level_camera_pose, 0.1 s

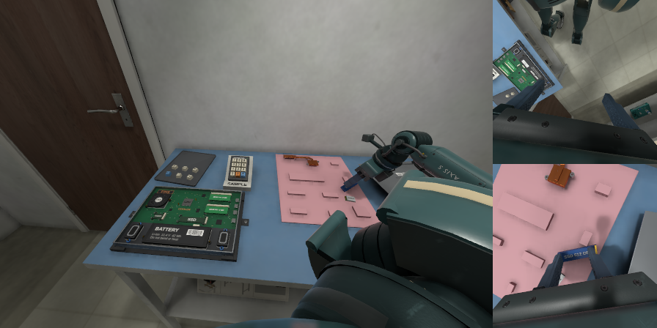R 377 408 470, -22 91 34, 85 1 53, 48. L -305 50 31, 0 100 0, -77 0 -64, 110. Base. Head -40 36. Camera 449, 0 58 81, 100 0 0
R594602367478591534585501553048 L424512258500600500423500436110 B500500500 E500500

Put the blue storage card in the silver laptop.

R594602367478591534585501553088
